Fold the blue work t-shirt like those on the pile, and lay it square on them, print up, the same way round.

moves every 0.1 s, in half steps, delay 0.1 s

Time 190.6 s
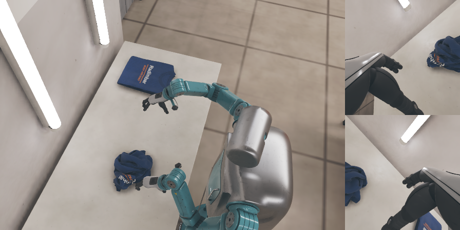C556 R493846491500600500401500517096t515488623i521606624m504606625e573835513 L491859390500600500599500483096t515512623i521394624m504394625e543864346

hold
R500504500 L500504500
R500512500e499510502 L500512500e504512506
R500522500e499522502 L500524500e505526509
R500534500e496534503 L500534500e504538511
R497542501e498540504 L500542500e505544509
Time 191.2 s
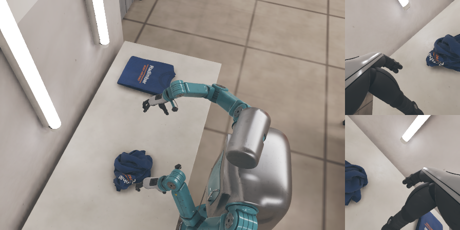C556 R493850491500600500401500517096t515488623i521606624m504606625e574837514 L491863390500600500599500483096t515512623i521394624m504394625e544867346

R498552499e501544503 L500550500e508548506
R500552500e503544504 L500552500e509548504
R502550501e503544504 L500550500e506548505
R500546500e498544504 L498544499e501546507
R500542500e496542503 L498542499e498544508
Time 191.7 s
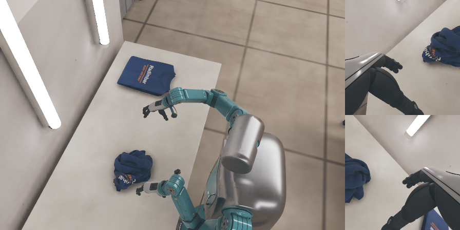C556 R492865491500600500401500517096t515488623i521606624m504606625e574851515 L491878390500600500599500483096t515512623i521394624m504394625e546882348

R499542502e496542505 L500544500e501544507
R500544500e497542505 L502544501e503546508
R500544500e496542505 L499544502e503546512
R500544500e496542505 L499544502e505546513
R500544500e496542505 L500542500e505546513
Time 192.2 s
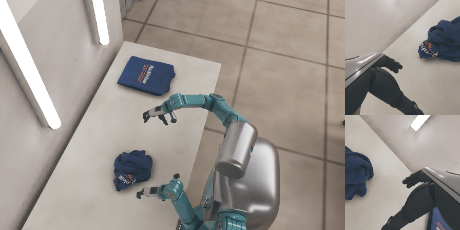C556 R492877491500600500401500517096t515488623i521606624m504606625e573863516 L490890390500600500599500483096t515512623i521394624m504394625e547895351

R500544500e497542505 L500546500499500497500e504546511
R500542500e497540505 L498550499e501544507
R500542500e497538505 L496552500499500497500e499546502
R500540500e495538506 L496552500499500497500e497544501
R500540500e495538506 L497552501500500496500e495544502
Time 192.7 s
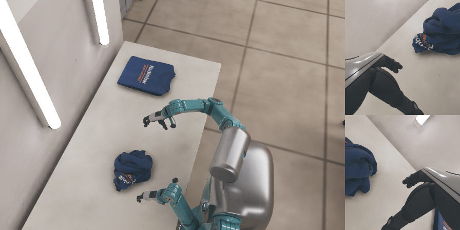C556 R492888491500600500401500517096t515488623i521606624m504606625e573874517 L490903390502600499599498483096t515512623i521394624m504394625e548908352

R500540500e497538507 L497554501500500496500e495546502
R500536500e494536508 L496548500500500496500e492546503
R500526500e492532507 L497538501499500497500e488540507
R502514501e495518506 L499524502e493526505
Re500504504 L500510500
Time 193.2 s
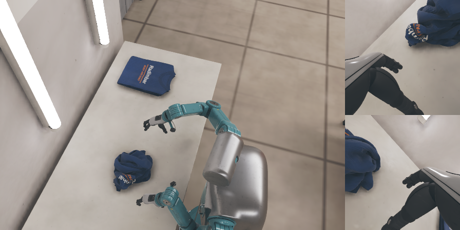C556 R492896491500600500401500517096t515488623i521606624m504606625e572883520 L489914390505600499598494483096t515512623i521394624m504394625e546918353

hold
hold
hold
hold
L480494504500506500500t500497501i500503501m500503500e472494493
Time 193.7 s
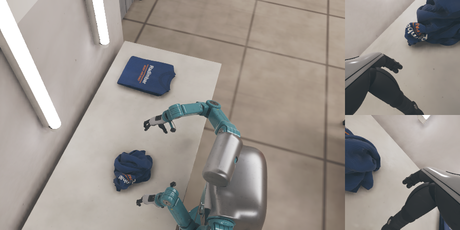C556 R492896491500600500401500517096t515488623i521606624m504606625e572882520 L489914390505600499598495483096t515512623i521394624m504394625e546918353

L457486510500514500500t500492501i500508501m500509500e443486484
L437480516501520503500t500488501i500511501m500512500e418476472
L427478522503524504500t500488500i500512500m500512500e406468464
L423480527503526504500t500489500i500511500m500512500e409462463
L423484532503528504500t500496500i500502500m500502500e418456467
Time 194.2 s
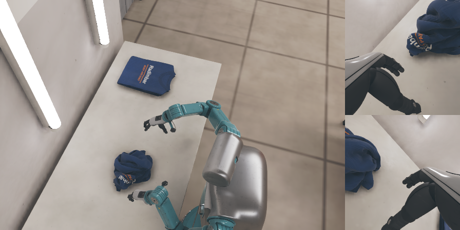C556 R492896491500600500401500517096t515488623i521606624m504606625e572882520 L473910395503600499594496465073t515497624i521410625m504409625e525911346

L426488533503528504500t500482500i500511500m500507500e427452472
L428490534503526504500t500497500i500503500m500503500e433450472
L429494537503526504500t500487500i500508500m500505500e438446477
L430498539503528504500t500505500i500498500m500501500e442444481
L434502544504528502500e448442493
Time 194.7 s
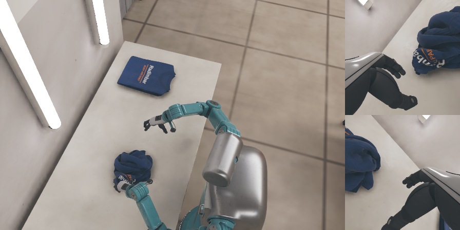C556 R492896491500600500401500517096t515488623i521606624m504606625e572882520 L453907404501600499582499443054t515485625i521417626m504415625e507897340

L438508550502526501500e454442507
L441512558502524501500e466446530
L445516562502524501500
L457516557502522501500
L470514543501516503500
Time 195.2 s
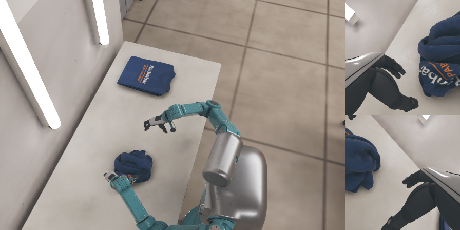C556 R492896491500600500401500517096t515488623i521606624m504606625e572882520 L438910418501600500568499426062t515492625i521415626m504415625e498883348

L483508525501510503500
hold
hold
hold
hold
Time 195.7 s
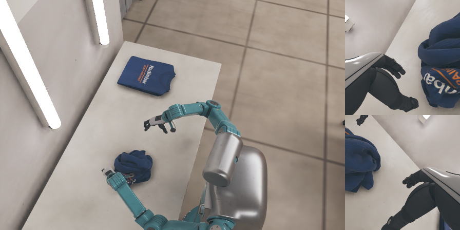C556 R492896491500600500401500517096t515488623i521606624m504606625e572882520 L436911422500600500564500423062t515492625i521415626m504415625e497881351

hold
L490514506507502495500t500496500i500504500m500505500
L481530511514504489500
L479542516519506485500t500496500i500504500
L482548518521508484500t500497500e494474522
L492550516518506486500t500489499i500507499m500504499e493476519
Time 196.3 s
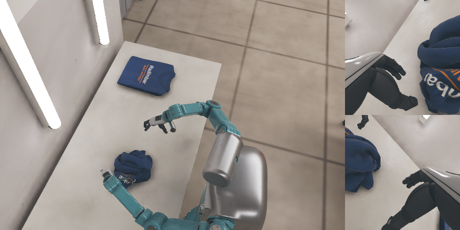C556 R492896491500600500401500517096t515488623i521606624m504606625e572882520 L433918425510599511561502421054t515488625i521419626m504419625e497877356

L500550513511502492500t500499500i500502500m500501500e499486520
L507546512i500499500m500499500e503500512
L509536509i500497500e503506504
L506522505m500499500
hold
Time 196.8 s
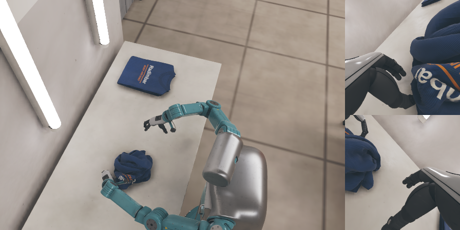C556 R492896491500600500401500517096t515488623i521606624m504606625e572882520 L434929428515597517560505420051t515486625i521420625m504420625e497876359

hold
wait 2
L502502501
L502504501
L502506501
L502508501
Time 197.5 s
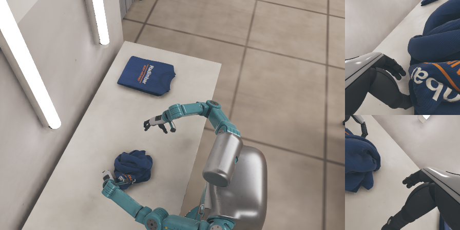C556 R492896491500600500401500517096t515488623i521606624m504606625e572882520 L434930428515597517560505420052t515486625i521420625m504420625e498877359

L502508501e496494498
L501506503e496492498
L500506500502502501500e497496501
L502508501e499500502
L502510501500500500500e499500502
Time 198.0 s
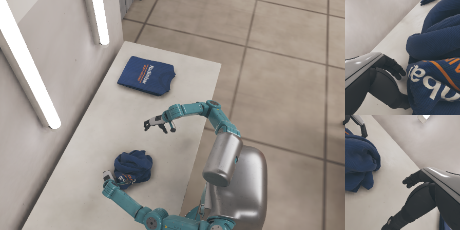C556 R493896491500600500401500517096t515488623i521606624m504606625e572882520 L434931429515597518559505420052t515487625i521420625m504420625e497875359

L500500500e500502500
hold
Lt500501499
hold
hold
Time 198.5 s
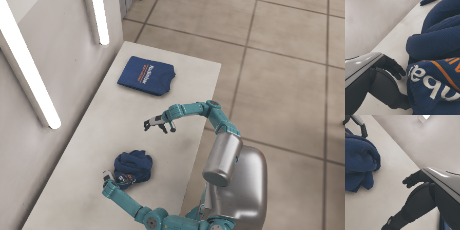C556 R493896491500600500401500517096t515488623i521606624m504606625e572882520 L435931429515597517560505420052t515487624i521420625m504420625e497875359

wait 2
L498500499t500495501i500504500m500504500
Li500505500m500505500
L500500500i500505500m500505500
Lt500496500i500505500m500505500
Lt500496500i500505500m500505500
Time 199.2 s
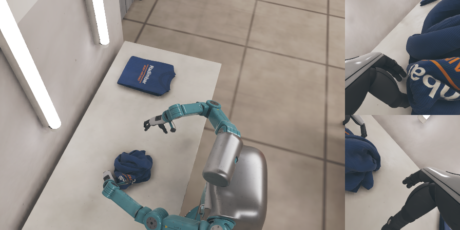C556 R493896491500600500401500517096t515488623i521606624m504606625e572882520 L434931429515597517560505420042t515483625i521425625m504425625e497875359

Lt500496500i500505500m500505500
Lt500496500i500505500m500505500
Lt500495500i500504500m500505500
Lt500495500i500505500m500505500
Lt500495500i500505500m500505500
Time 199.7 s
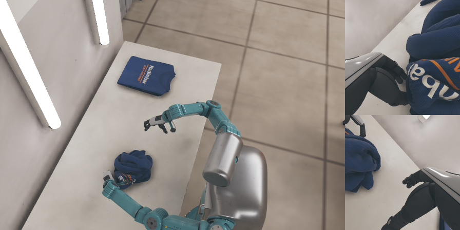C556 R493896491500600500401500517096t515488623i521606624m504606625e572882520 L434931429515597517560505420029t515477625i521433625m504433625e497875359

Lt500495500i500505500m500505500
Lt500495500i500505500m500505500
Lt500494500i500505500m500505500
Lt499494500i500505500m500505500
Lt499494500i500505500m500505500
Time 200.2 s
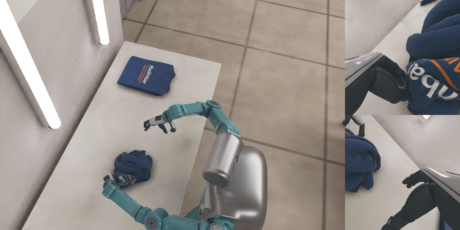C556 R493896491500600500401500517096t515488623i521606624m504606625e572882520 L434931429515597517560505420014t516470625i521440625m504441625e497875359

Lt500494500i500505500m500505500
Lt500494500i500505500m500505500
Lt500494500i500506500m500505500
Lt500494500i500506500m500505500
Lt500493500i500506499m500505500
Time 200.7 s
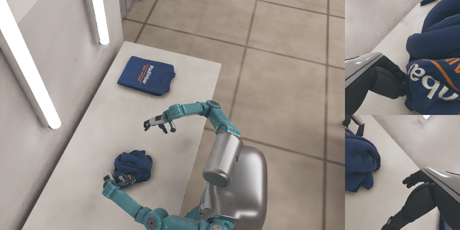C556 R493896491500600500401500517096t515488623i521606624m504606625e572882520 L434931429515597517560505420000t515462625i521448626m504448626e497875359

Lt500493500i500505499m500505500
Lt500493499
Lt501486495i499510497m500504498
Lt503469487i497520490m501510494
Lt505457478i496528485m501514492
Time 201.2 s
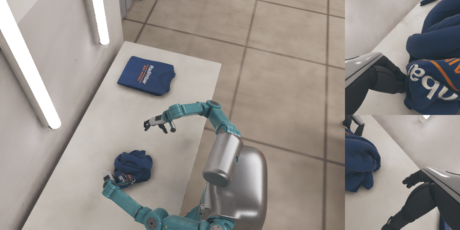C556 R493896491500600500401500517096t515488623i521606624m504606625e572882520 L434931429515597517560505420000t515458625i522450626m504454625e497875359

Lt505458478i495528485
hold
Li495529484
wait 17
L498488499
L499474497
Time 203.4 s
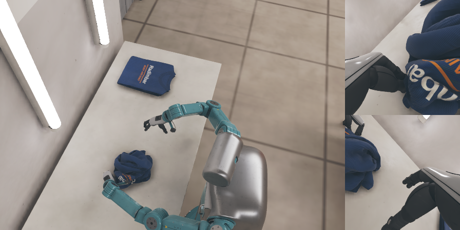C556 R492896491500600500401500517096t515488623i521606624m504606625e572882520 L434931429515597517560505420000t515454625i523449626m505457624e497875358

L502462496e488494470
L504456495e485492466
L504452495502500501500e488494465
L508450497503500504500e492496465
L510450498503498508500
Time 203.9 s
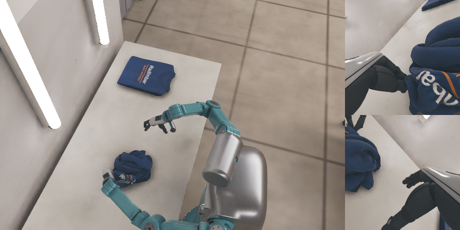C556 R492896491500600500401500517096t515488623i521606624m504606625e572882520 L435919428513597518560507420000t515454625i523449626m505457624e494874350

L510450498503498508500
L512452497503498508500
L513450500503498508500
L514452498503498508500
L514452498503500508500
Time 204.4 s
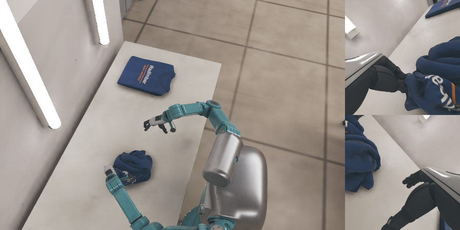C556 R493896491500600500401500517096t515488623i521606624m504606625e572882520 L438905427505598521561514422000t515454625i523449626m505457624e493873341

L513460500504500506500
L511472501
L506486501501500503500
L502494501
hold
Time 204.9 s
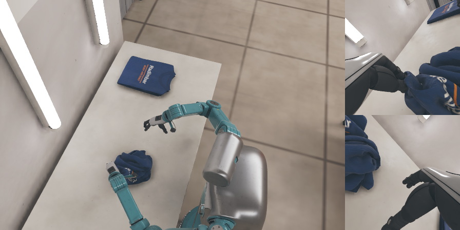C556 R492896491500600500401500517096t515488623i521606624m504606625e572882520 L441899428501597522560518422000t515454625i523449626m505457624e492873338

hold
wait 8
L510484503503498504500
L519468507505498507500
L529452509510496511500
L534442512514496513500
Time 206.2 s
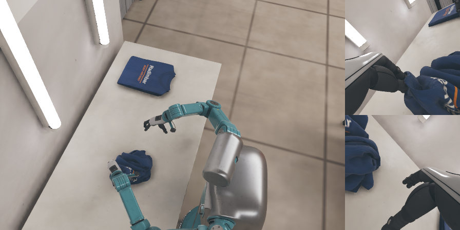C556 R492896491500600500401500517096t515488623i521606624m504606625e572882520 L444893429495596526560524424000t515454625i523449626m505457624e492873336

L539436512515496516500
L537434511515496516500
L538434509513496515500e497494488
L537434507513496515500e496492489
L536436504513496515500
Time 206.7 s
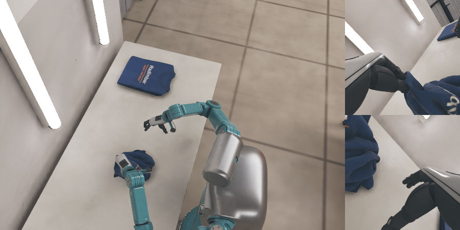C556 R492896491500600500401500517096t515488623i521606624m504606625e572882520 L453875432480590538558542430000t515454625i522449626m505457624e492873332

L537436502513496515500
L537436502513496515500
L537434502513498515500
L536434499513498515500
L536434499512496517500
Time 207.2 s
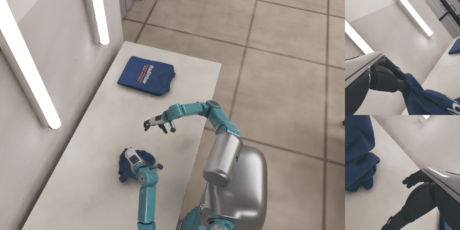C556 R492896491500600500401500517096t515488623i521606624m504606625e572882520 L463857433466581547553558438000t515454625i522449626m505457624e492871333

L537434498512496517500
L535436497511498514500
L529448496510498511500
L521460497507498508500e496484505
L512478499505500504500
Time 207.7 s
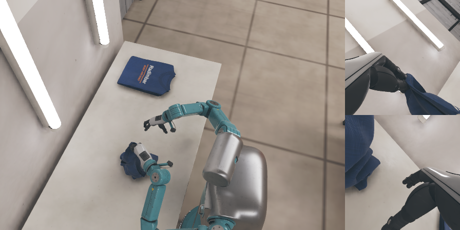C556 R492896491500600500401500517096t515488623i521606624m504606625e572882520 L470842432455572553547570446000t515454625i522449626m505457624e490868335

hold
hold
hold
hold
hold
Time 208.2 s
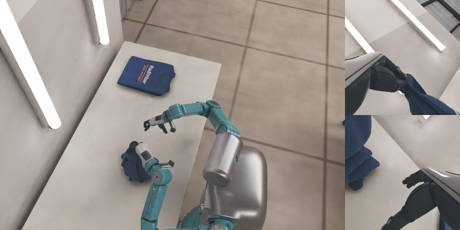C556 R492896491500600500401500517096t515488623i521606624m504606625e572882520 L471841433455571554546570446000t515454625i522449626m505457624e490867335

hold
R500498500 L500496500
R500492500e500492500 L500490500e503496504
R500484500e503482499 L503484499e506492505
R502478501e504476500 L503478499499500502500e511486505
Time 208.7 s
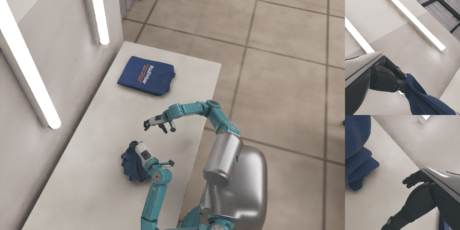C556 R492894491500600500401500517096t515488623i521606624m504606625e572880520 L471839432455571554546570446000t515454625i522449626m505457624e491866336

R503472499e504472497 L503472499e511480505
R500466500e504466497 L502466501e513472504
R500460500e504458497 L502460501e514466502
R500454500e504456497 L500454500e514462502
R500450500e502454496 L501450498e512458503
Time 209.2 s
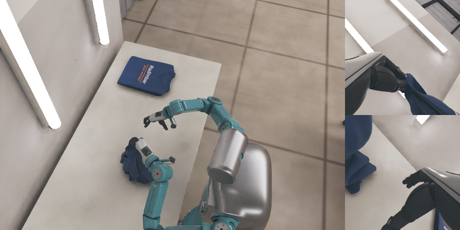C556 R493884491500600500401500517096t515488623i521606624m504606625e573870519 L471829432454571554545571446000t515454625i522449626m505457624e494858337

R500448500e499454497 L500448500e512456503
R500452500e502456496 L500452500e512456503
R500454500e502456496 L500454500e511458501
R500456500e504458497 L500456500e511460501
R500458500e504460495 L500458500e511460501
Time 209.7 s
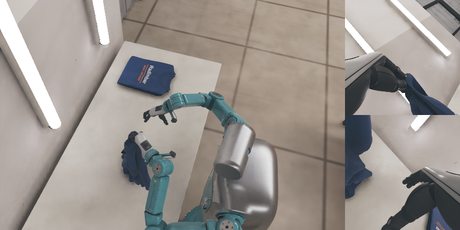C556 R493871491500600500401500517096t515488623i521606624m504606625e573858518 L471816432454571554545571446000t515454625i522449626m505457624e497846338

R500460500e504458495 L500458500e512460499
R500458500e504456495 L500456500e510458498
R500456500e504456497 L500456500e509458500
R500454500e502456496 L500456500e508458502
R500458500e504458497 L500458500e509460500
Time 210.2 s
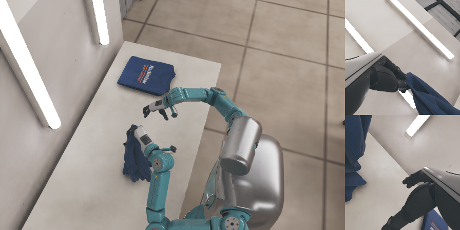C556 R493859491500600500401500517096t515488623i521606624m504606625e573846517 L471804433454571554545571446000t515454625i522449626m505457624e500835338

R500458500e504458497 L501456498e509458500
R500460500e504458497 L501456498e509458500
R500456500e504456497 L500456500e506458501
R500458500e504458497 L500458500e506458501
R500460500e504458497 L498460499e506460501
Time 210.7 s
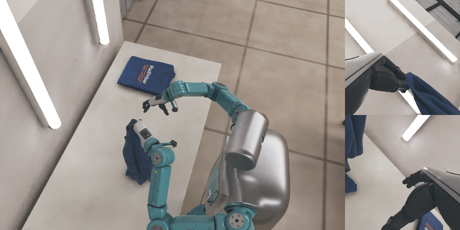C556 R493848491500600500401500517096t515488623i521606624m504606625e574834516 L471792432454571554545571446000t515454625i522449626m505457624e502824338

R500458500e501458498 L498456499e506458501
R500456500e501458498 L500456500e505458503
R498458499e501460498 L502458501e505460503
R500462500e502460496 L500462500e506462501
R500458500e504458497 L500458500e506460501
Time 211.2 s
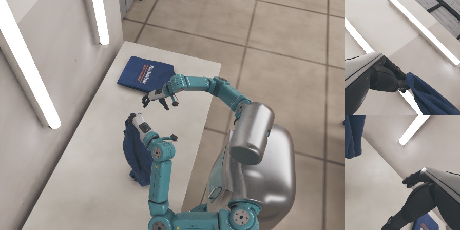C556 R493837491500600500401500517096t515488623i521606624m504606625e574823515 L471781432454571554545571446000t515454625i522449626m505457624e504813338

R500456500e503456499 L500454500e505456503
R500458500e503456499 L500458500e504458502
R500458500e501458498 L500458500e504460502
R500456500e501458498 L500456500e504460502
R500458500e501458498 L500456500e504458502
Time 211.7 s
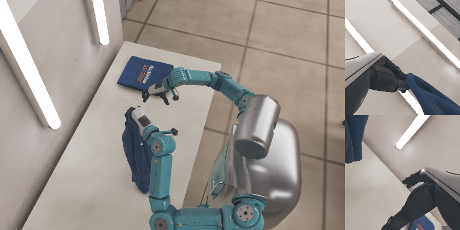C556 R493825491500600500401500517096t515488623i521606624m504606625e574812515 L471770432454571554545571446000t515454625i522449626m505457624e505802339

R500458500e501458498 L500458500e504460502
R500460500e501458498 L500458500e504460502
R500458500e501458498 L500458500e504460502
R500458500e501458498 L500458500e503460504
R500458500e500458500 L500458500e503460504
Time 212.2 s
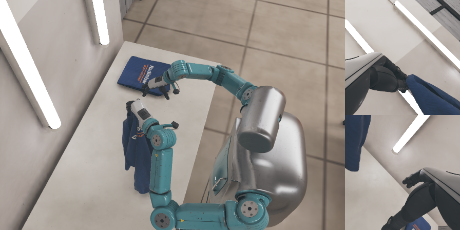C556 R493814491500600500401500517096t515488623i521606624m504606625e575800514 L471758433454571554545571446000t515454625i522449626m505457624e506791339

R500460500e500460500 L500460500e503462504
R500460500e500460500 L500460500e503462504
R500462500e501460498 L500460500e503464504
R500460500e501460498 L500460500e503462504
R500462500e501460498 L500462500e504464502
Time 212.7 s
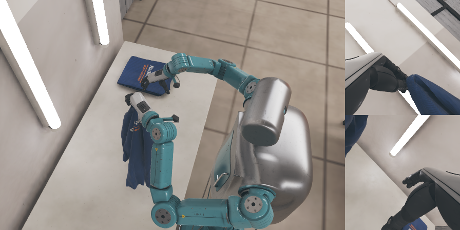C556 R493803491500600500401500517096t515488623i521606624m504606625e575789514 L471748433454571554545571446000t515454625i522449626m505457624e507781340

R500466500e503460499 L501466498501500498500e504468502
R500474500e504466500 L501472498e505474503
R500480500e503476499 L500478500e503482504
R500486500e500486500 L500484500e503490504
hold
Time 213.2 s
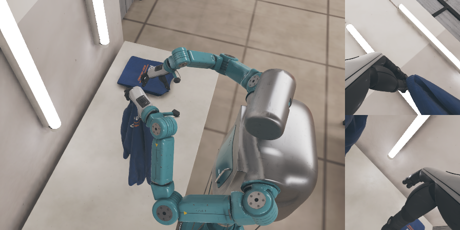C556 R492797491500600500401500517096t515488623i521606624m504606625e575782514 L471741432455571554546570446000t515454625i522449626m505457624e508775341

hold
hold
hold
hold
hold
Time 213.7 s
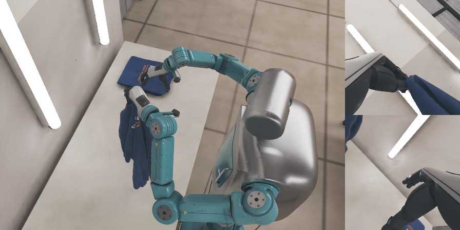C556 R492796491500600500401500517096t515488623i521606624m504606625e575782514 L471741432455571554546570446000t515454625i522449626m505457624e508775341

hold
hold
hold
hold
hold
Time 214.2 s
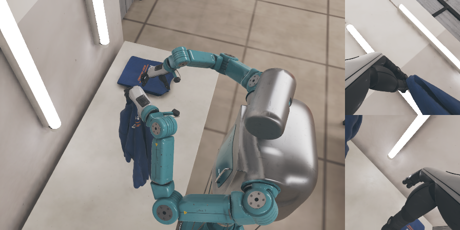C556 R492796491500600500401500517096t515488623i521606624m504606625e575781514 L471741432455571554546570446000t515454625i522449626m505457624e508775341

hold
hold
hold
hold
hold
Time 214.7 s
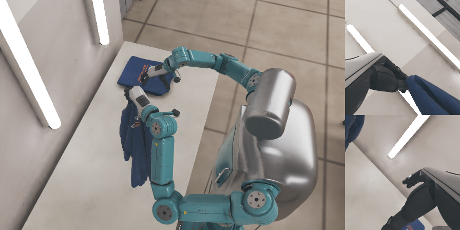C556 R492796491500600500401500517096t515488623i521606624m504606625e575781514 L471741432455571554546570446000t515454625i522449626m505457624e508775341

hold
hold
hold
R501500498496500500500 L501498498497504501500
R502500496488498501500 L503498495496512500500e490480475
R503502495481498502500 L504498491494518499500e486468460
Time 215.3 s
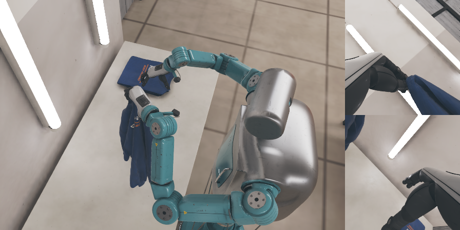C556 R493796491500600498401500517096t515488623i521606624m504606625e576782514 L471741432456571554544570444000t515454625i522449626m505457624e507773339

R503504493477498502500 L504500487491520500500e488470461
R502504492475496501500 L505498485489522499500
R501504494475496501500 L506498487489524499500
R503504495475498501500 L505496489489524499500
R503504495477498502500 L503500488489524499500
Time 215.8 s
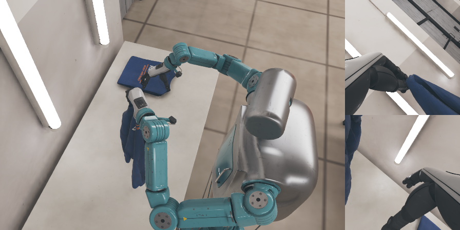C556 R493797488499597476401502514096t515488623i521606624m504606625e580784514 L473741429467576555532564430000t514454625i522449626m504457624e505766331

R503504493477496502500 L506498487491524500500
R502504492475496501500 L506498487491524500500
R501506494474498503500 L506498487489524499500
R503506495475498501500 L505498489490524497500
R503506493477498502500 L505498489490522497500
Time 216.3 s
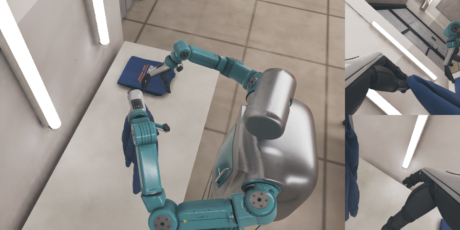C556 R494798486498589454401503510096t515488623i521606624m504606625e583788513 L475741426479582554515557419000t514454625i523450626m504457624e504762329

R502506492477496502500 L505498489489522499500
R502506492475496501500 L506498487491524500500
R502504492475498501500 L506498487491524500500
R502506492475498501500 L505498489489524499500
R501506494475496501500 L505498489489524499500
